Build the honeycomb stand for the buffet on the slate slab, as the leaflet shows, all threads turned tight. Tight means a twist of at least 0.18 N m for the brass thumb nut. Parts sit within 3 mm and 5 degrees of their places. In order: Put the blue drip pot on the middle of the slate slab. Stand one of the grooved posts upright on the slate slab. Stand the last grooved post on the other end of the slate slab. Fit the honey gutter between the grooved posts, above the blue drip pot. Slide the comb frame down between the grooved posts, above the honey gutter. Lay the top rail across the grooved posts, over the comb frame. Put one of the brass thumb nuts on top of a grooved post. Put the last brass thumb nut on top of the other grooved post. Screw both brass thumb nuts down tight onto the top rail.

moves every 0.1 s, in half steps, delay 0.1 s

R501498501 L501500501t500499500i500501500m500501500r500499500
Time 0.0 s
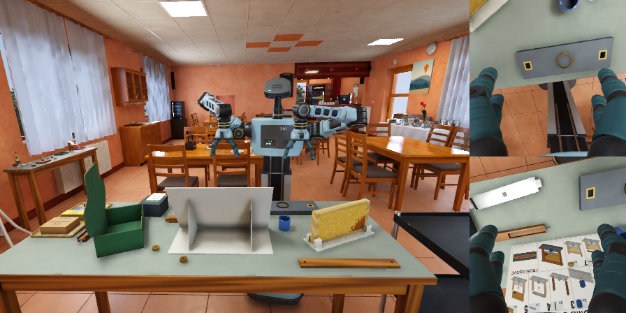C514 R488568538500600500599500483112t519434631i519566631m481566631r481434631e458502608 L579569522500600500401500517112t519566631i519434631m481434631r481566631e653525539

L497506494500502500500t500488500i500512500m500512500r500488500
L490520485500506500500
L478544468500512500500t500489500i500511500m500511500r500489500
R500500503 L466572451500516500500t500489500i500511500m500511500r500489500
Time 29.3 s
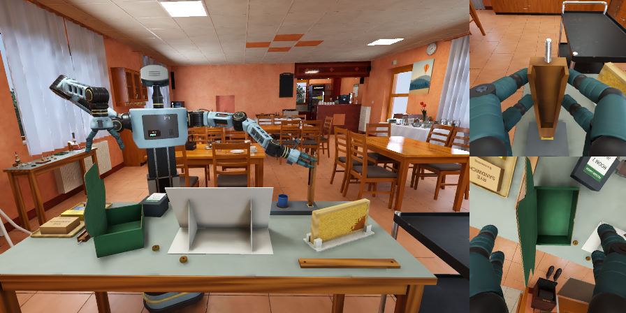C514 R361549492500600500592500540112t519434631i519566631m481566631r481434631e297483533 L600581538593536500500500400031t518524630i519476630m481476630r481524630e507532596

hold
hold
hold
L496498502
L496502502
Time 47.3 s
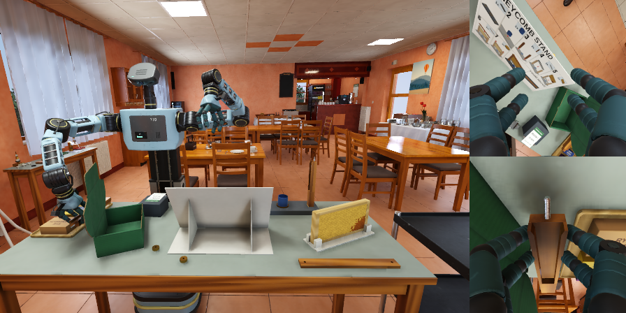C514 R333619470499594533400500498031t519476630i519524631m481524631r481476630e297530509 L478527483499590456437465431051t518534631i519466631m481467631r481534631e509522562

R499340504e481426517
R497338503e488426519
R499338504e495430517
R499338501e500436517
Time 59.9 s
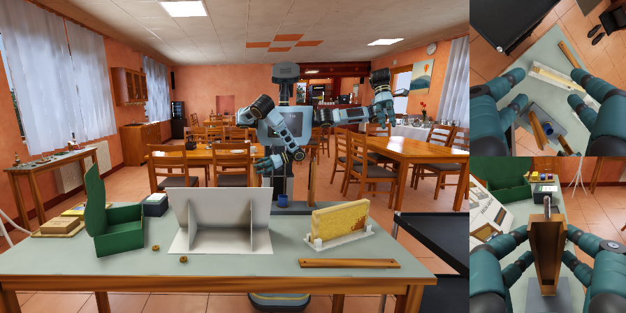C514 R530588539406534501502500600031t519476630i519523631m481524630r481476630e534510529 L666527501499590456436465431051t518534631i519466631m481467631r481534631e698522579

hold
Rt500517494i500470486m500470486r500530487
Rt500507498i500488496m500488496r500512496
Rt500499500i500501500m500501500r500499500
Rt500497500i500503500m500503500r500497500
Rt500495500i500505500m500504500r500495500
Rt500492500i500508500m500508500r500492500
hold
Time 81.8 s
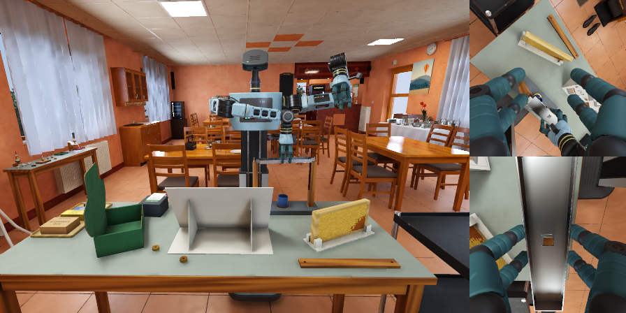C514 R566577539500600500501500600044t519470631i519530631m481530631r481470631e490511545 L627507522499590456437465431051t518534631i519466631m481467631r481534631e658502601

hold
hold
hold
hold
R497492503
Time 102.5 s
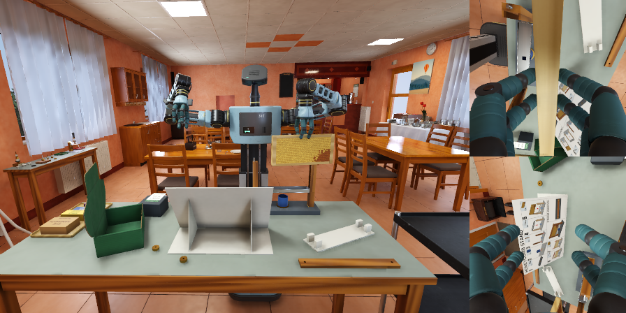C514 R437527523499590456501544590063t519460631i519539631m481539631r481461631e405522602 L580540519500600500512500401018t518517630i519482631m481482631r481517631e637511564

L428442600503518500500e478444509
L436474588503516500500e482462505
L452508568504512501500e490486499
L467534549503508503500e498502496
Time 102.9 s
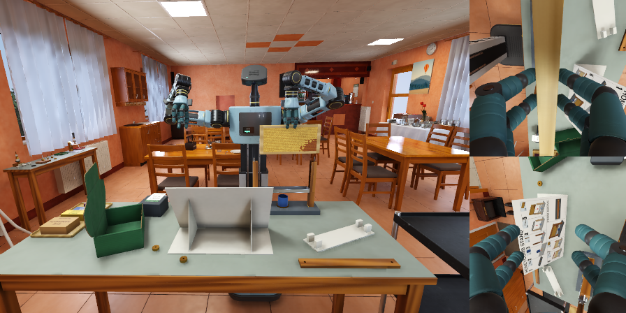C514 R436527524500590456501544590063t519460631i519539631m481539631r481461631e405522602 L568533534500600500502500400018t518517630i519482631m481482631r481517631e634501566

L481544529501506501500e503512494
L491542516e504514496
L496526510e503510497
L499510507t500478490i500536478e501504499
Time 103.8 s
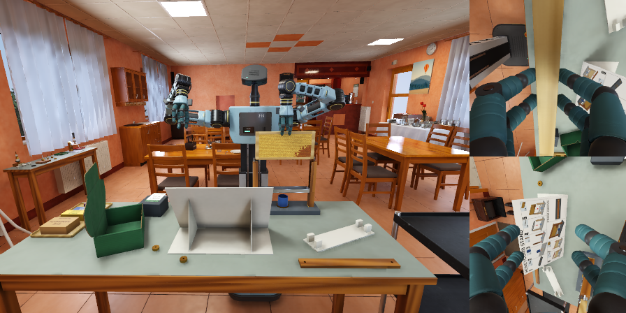C514 R437527524499590456501544590063t519460631i519539631m481539631r481461631e405522602 L565541539500600501499501400018t518517630i519482631m481482631r481517631e634503565

L503502503
L502506504
L502508504
L502508504
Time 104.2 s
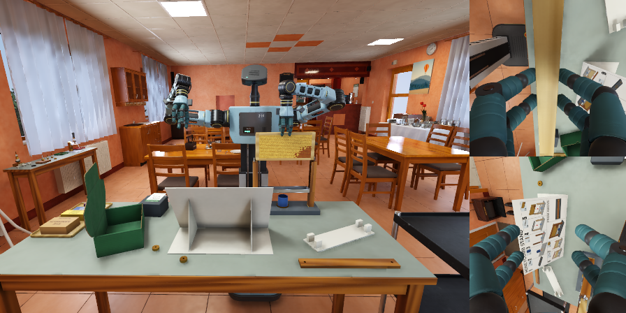C514 R437527524499590456501544590063t519460631i519539631m481539631r481461631e405522602 L565543538500600501499501400018t518517630i519482631m481482631r481517631e635503565

L502508504
L502508504
L500508503
L500508503
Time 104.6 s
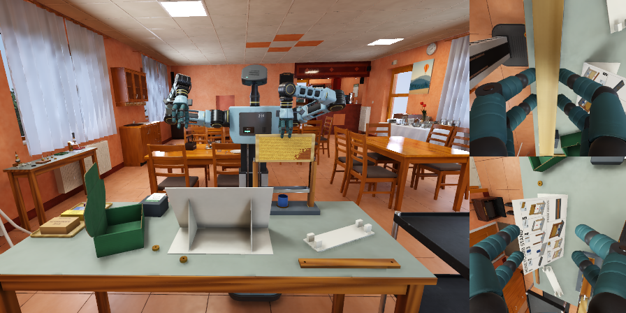C514 R437527524499590456501544590063t519460631i519539631m481539631r481461631e405522602 L565545539500600501499501400018t518517630i519482631m481482631r481517631e635504565

L502508504
L502506504
hold
hold
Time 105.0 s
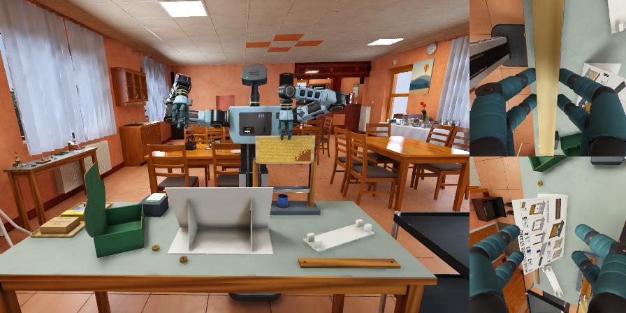C514 R437527524499590456501544590063t519460631i519539631m481539631r481461631e405522602 L565547539500600501499501400018t518517630i519482631m481482631r481517631e635505565

hold
hold
L500482503
L502472504
L502466504
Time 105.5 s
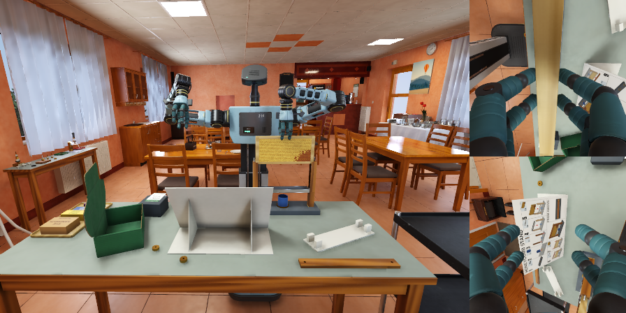C514 R437527524499590456501544590063t519460631i519539631m481539631r481461631e405522602 L565547538500600501499501400018t518517630i519482631m481482631r481517631e635505565

L502466504
hold
L501482501500500500500
hold
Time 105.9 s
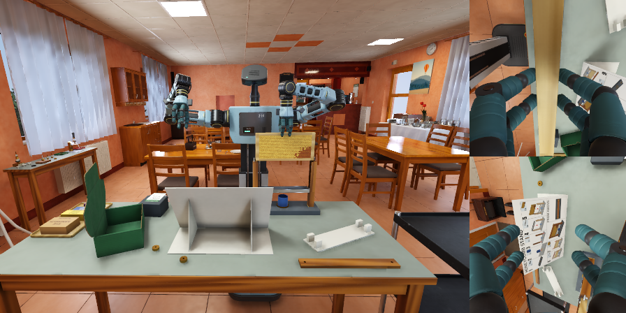C514 R437527524499590456501544590063t519460631i519539631m481539631r481461631e405522602 L565542539500600501499501400018t518517630i519482631m481482631r481517631e635504565

hold
L502494504
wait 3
L499496504
L496496504501500499500
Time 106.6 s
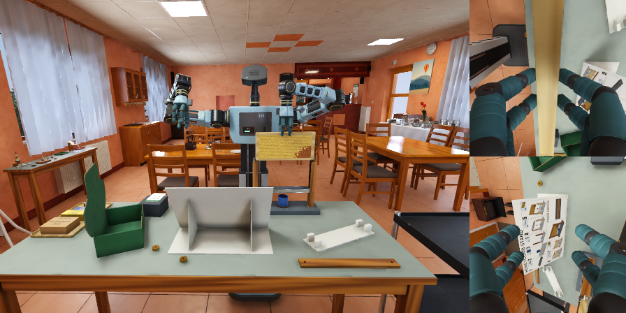C514 R437527524499590456501544590063t519460631i519539631m481539631r481461631e405522602 L565542539500600501499501400018t518517630i519482631m481482631r481517631e635503565

L496498504
L499500504
L500504503
L502506504
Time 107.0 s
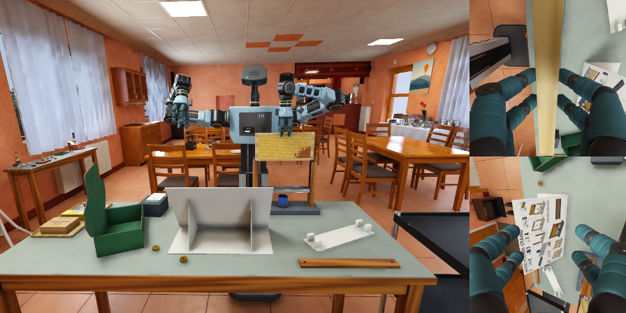C514 R437527523499590456501544590063t519460631i519539631m481539631r481461631e405522602 L564543539501600502499502400018t518517630i519482631m481482631r481517631e634504564

L502506504
L502506504
L502506504
L501506501
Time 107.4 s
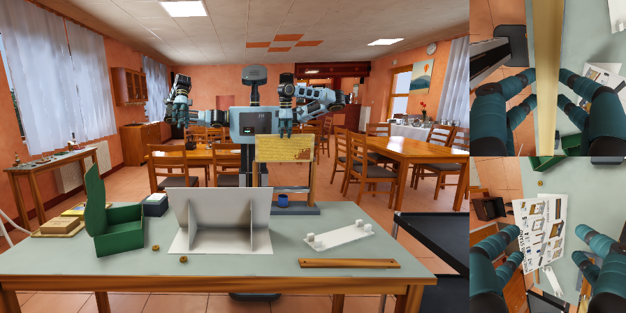C514 R437527524499590456501544590063t519460631i519539631m481539631r481461631e405522602 L564545539501600502499502400018t518517630i519482631m481482631r481517631e634504564

L501506501
L500504503
L502502504t500479491i500536477m500536478r500466480
hold
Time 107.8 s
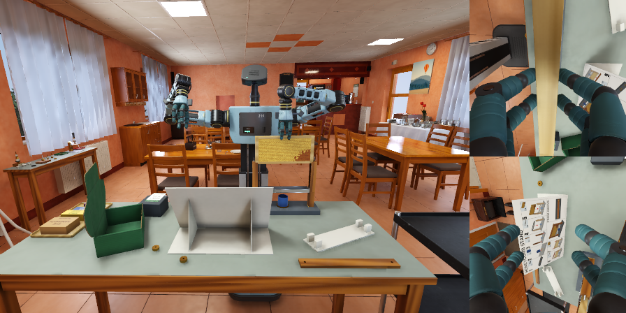C514 R437527523499590456501544590063t519460631i519539631m481539631r481461631e405522602 L564547539501600502499502400018t518517630i519482631m481482631r481517631e634505564

hold
hold
L502512504
L502532504
L502552504e507516498
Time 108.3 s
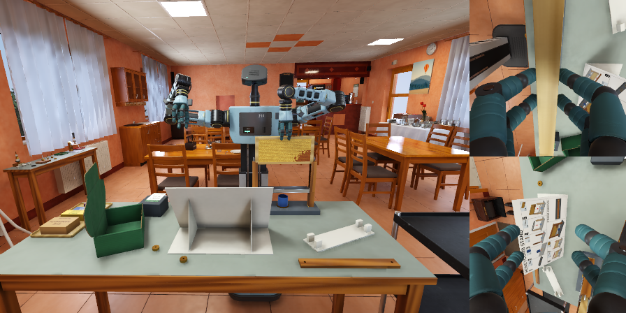C514 R437527524499590456501544590063t519460631i519539631m481539631r481461631e405522602 L564548539501600502499502400018t518517631i519482631m481482631r481517631e635505564

L500562503e508520497
L500568503e507522496
L502570504e506526494
L502570504e504528493
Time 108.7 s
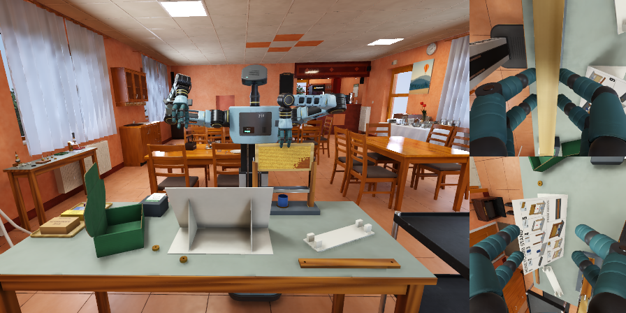C514 R437527523499590456501544590063t519460631i519539631m481539631r481461631e405522602 L564558538501600502499502400018t518517631i519483631m481482631r481517631e636509563

L502570504499500501500e506530494
L502568504e503528494
L502564504e503526494
L502550504e500520494
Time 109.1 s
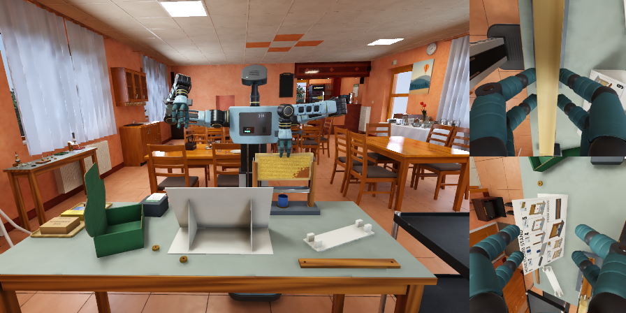C514 R437527524499590456501544590063t519460631i519539631m481539631r481461631e405522602 L564571539500600502499502400018t518517631i519483631m481482631r481517631e637514562

L500536506e497514494
L500524506e500508497
L502518504
hold
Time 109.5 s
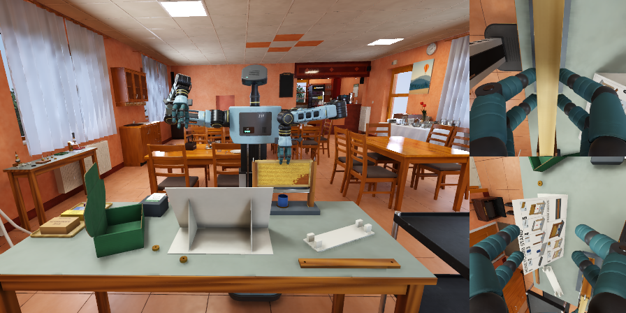C514 R437527523499590456501544590063t519460631i519539631m481539631r481461631e405522602 L564580539500600502499502400018t518517631i519483631m481482631r481517631e637517562

L500502503
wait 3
L500494503
hold
hold
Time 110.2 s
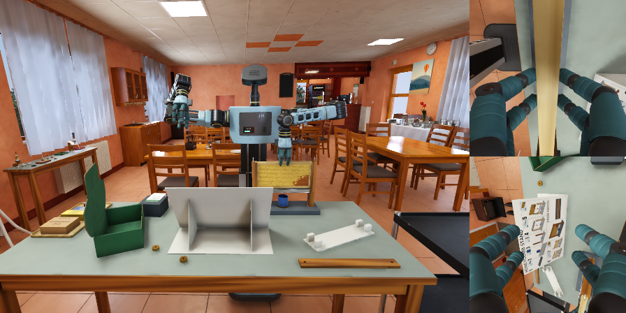C514 R437527524499590456501544590063t519460631i519539631m481539631r481461631e405522602 L564581539500600502499502400018t518517631i519483631m481482631r481517631e637517561

hold
L500500503t500487495i500523489m500523489r500478490
Lt500498500i500504499m500504499r500496499
L503502503t500502500i500498500m500498500r500502500
Lt500504500i500496500m500496500r500503500
L501502501t500507500i500493500m500492500r500508500
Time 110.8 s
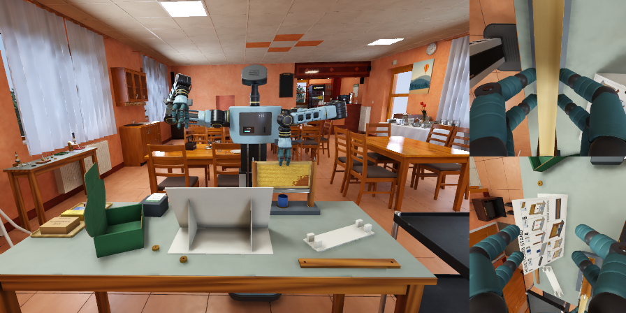C514 R437527524499590456501544590063t519460631i519539631m481539631r481461631e405522602 L564581539500600501499501400022t518519631i519480631m481480631r481519631e637517561

Lt500509500i500491500m500491500r500510500
Lt500506500i500494500m500494500r500507500
Lr500503500
hold
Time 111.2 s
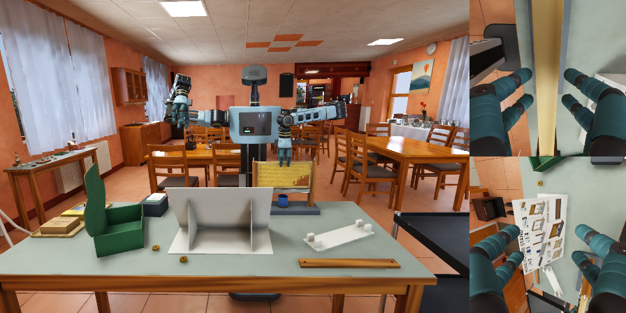C514 R437527524500590456501544590063t519460631i519539631m481539631r481461631e405522602 L564581539500600502499502400039t518528631i519472631m481472631r481528631e636517561

hold
L503494503
L503480503
L501464501
L500448503
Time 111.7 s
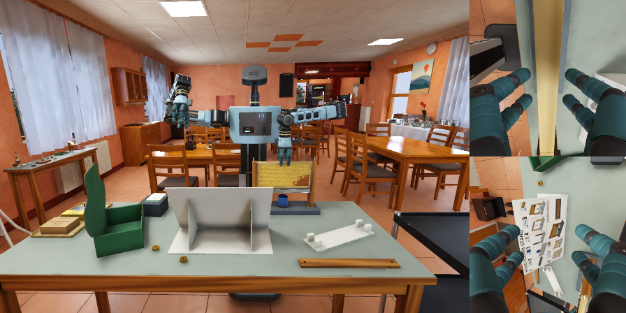C514 R437527524500590456501544590063t519460631i519539631m481539631r481461631e405522602 L564580539500600502499502400039t518528631i519472631m481472631r481528631e637517562

L500440503t500507500i500493500m500493500r500507500
L502446504
L503458503t500506500
hold
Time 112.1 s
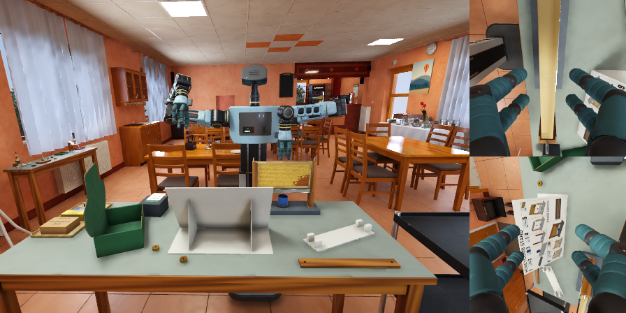C514 R437527524500590456501544590063t519460631i519539631m481539631r481461631e405522602 L564570539500600501499501400051t518534631i519467631m481467631r481533631e637514563

L501488501i500498500r500502500
hold
hold
hold
B502501500
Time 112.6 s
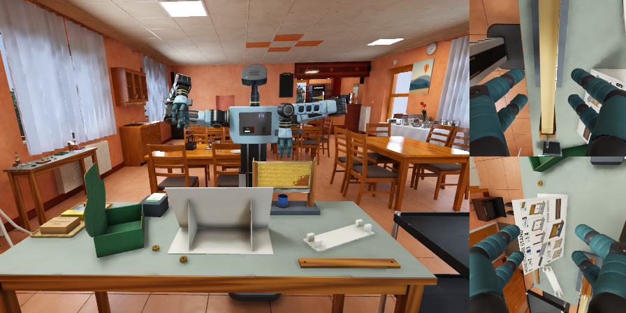C514 R437527524500590456501544590063t519460631i519539631m481539631r481461631e405522602 L564569539500600502499502400053t518535631i519465631m481466631r481535631e637513563

B508503500
B518507500
B528512500
B537516501
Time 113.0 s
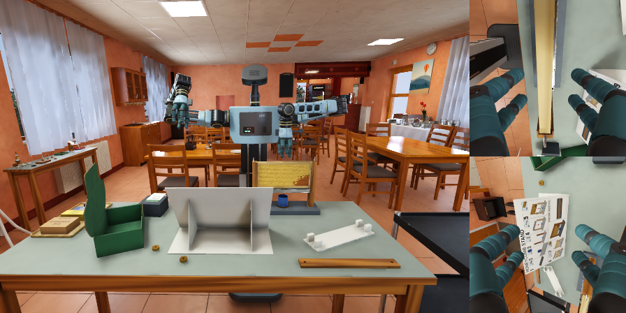C514 R438527520500589455502545589063t519460631i519539631m481539631r481461631e408521594 L566568535500600501499501400053t518535631i519465631m481466631r481535631e640513556

B544518501
B549520501
B552522500
B552522500
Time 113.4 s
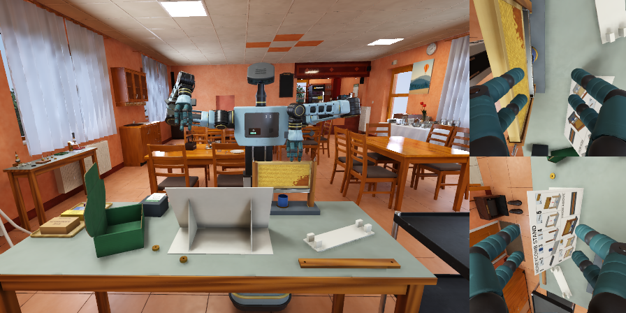C514 R446527501500590456501544590063t519460631i519539631m481539631r481461631e414521579 L574569517500600502499502400053t518535631i519465631m481466631r481535631e646513541

B549521501
B545519501
L502498507 B540516500
B532513500
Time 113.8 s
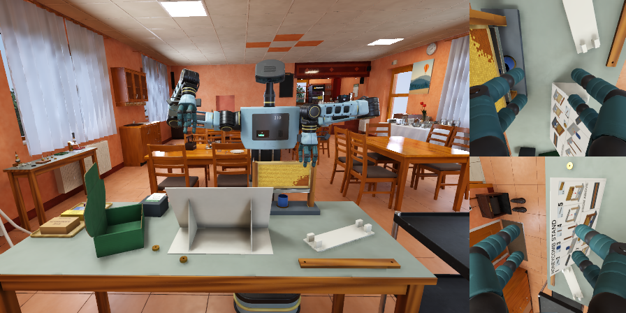C514 R456527479500590456501544590063t519460631i519539631m481539631r481461631e423522557 L583569494500600502500502400053t518535631i519465631m481466631r481535631e655513519

B522509501
B511505500
hold
hold
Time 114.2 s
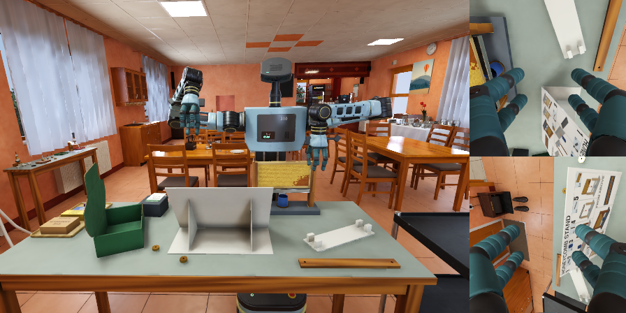C514 R460527468500590456501544590063t519460631i519539631m481539631r481461631e427522547 L588569484500600502500502400053t518535631i519465631m481466631r481535631e660513509

hold
hold
hold
hold
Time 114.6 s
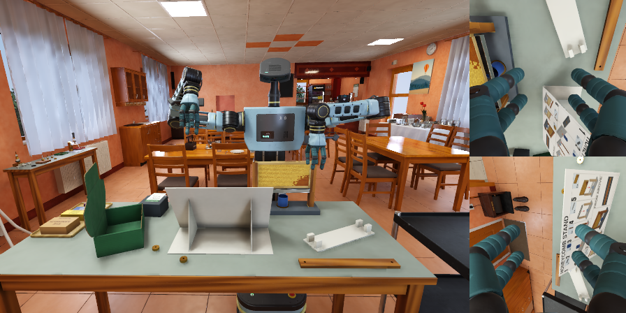C514 R459527470500590456501544590063t519460631i519539631m481539631r481461631e427522547 L587569485500600502500502400053t518535631i519465631m481466631r481535631e659513509

hold
hold
hold
hold
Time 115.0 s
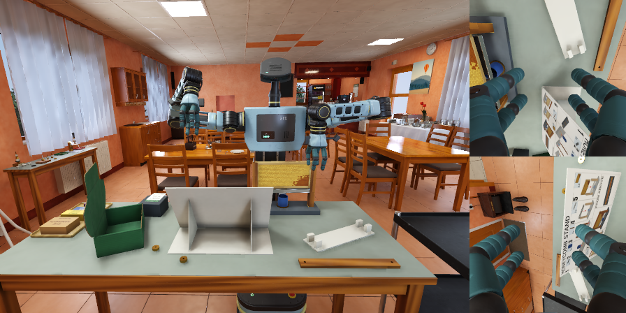C514 R460527469500590456501544590063t519460631i519539631m481539631r481461631e427522547 L587569485500600502500502400053t518535631i519465631m481466631r481535631e659513509

hold
hold
L508510486
L513524469
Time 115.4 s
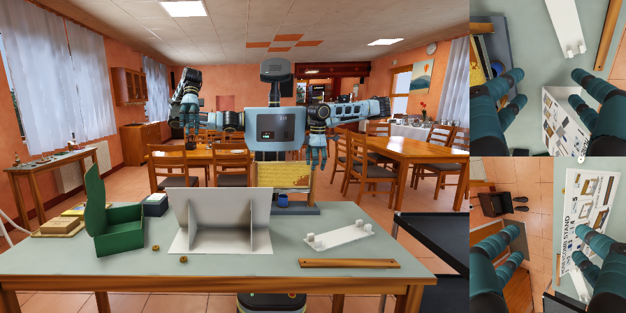C514 R459527469500590456501544590063t519460631i519539631m481539631r481461631e427522547 L587569485500600502500502400053t518535631i519465631m481466631r481535631e659513509

L521550443
L529576423
L534598406
L537610397497500500500
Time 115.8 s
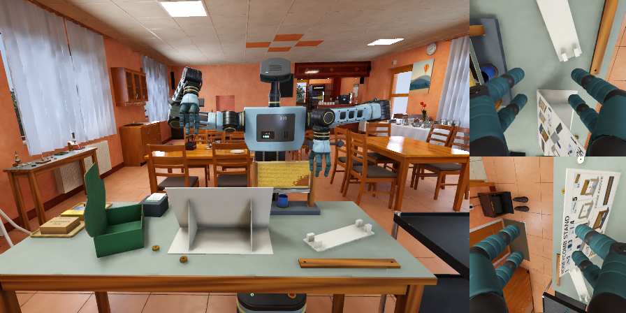C514 R459527469500590456501544590063t519460631i519539631m481539631r481461631e427522547 L590577475500600502500502400053t518535631i519465631m481466631r481535631e659518507

L538618396
L538620393
L538622393e464550468
L538622393494500500500e452552466
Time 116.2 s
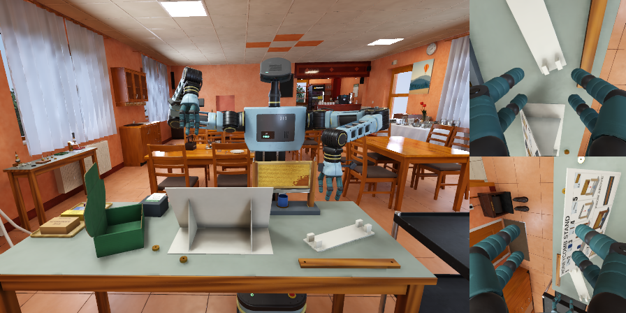C514 R460527469500590456501544590063t519460631i519539631m481539631r481461631e427522547 L595594459500600503500503400053t518535631i519465631m481465631r481535631e656525503

L538620393
L537618397
L533610413
L525600433
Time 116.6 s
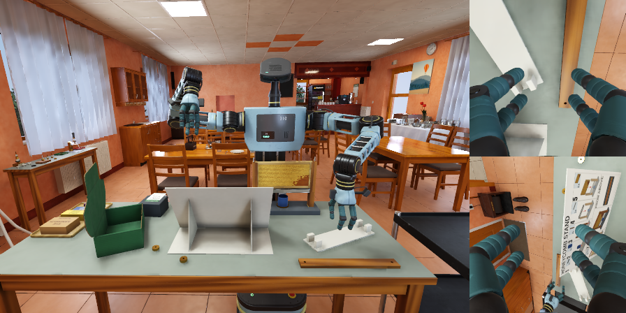C514 R459527469500590456501544590063t519460631i519539631m481539631r481461631e427522547 L602616439500600502499502400053t518535631i519465631m481465631r481535631e644537496

L519580454
L511558471
L508534486
hold
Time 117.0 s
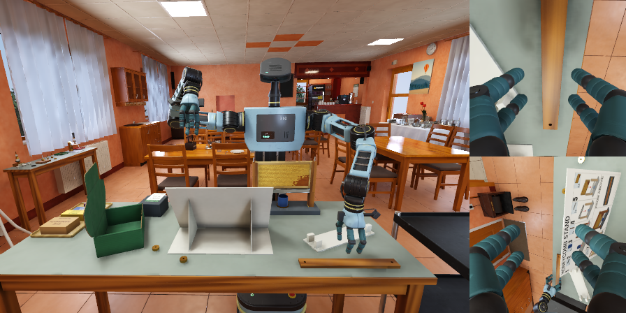C514 R459527469500590456501544590063t519460631i519539631m481539631r481461631e427522547 L604628432500600501500501400053t518535631i519465631m481465631r481535631e637543494

hold
hold
hold
L499518501
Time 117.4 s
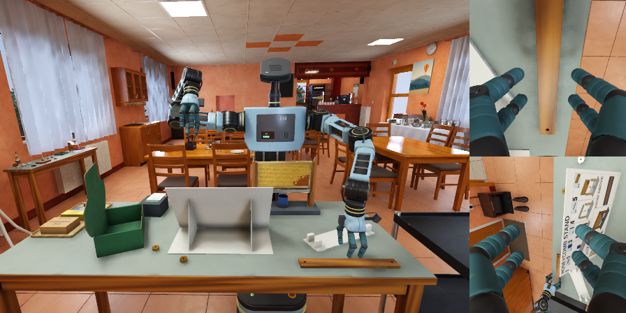C514 R459527469500590456501544590063t519460631i519539631m481539631r481461631e427522547 L605630431500600500500500400053t518535631i519465631m481465631r481535631e636544494

L499540501
L499558501
L501564501
L501562501
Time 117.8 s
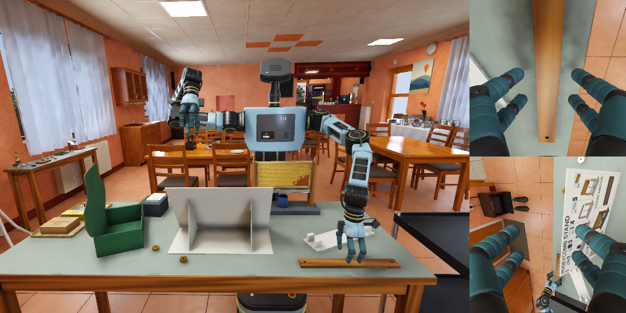C514 R459527469500590456501544590063t519460631i519539631m481539631r481461631e427522547 L604637431500600501500501400053t518535631i519465631m481465631r481535631e633548494

L500552503497500500500t500494500i500506500m500506500r500494500
L502532504t500488500i500512500m500512500r500488500
Lt500488500i500512500m500512500r500488500
L503504503t500495500i500505500m500504500r500495500
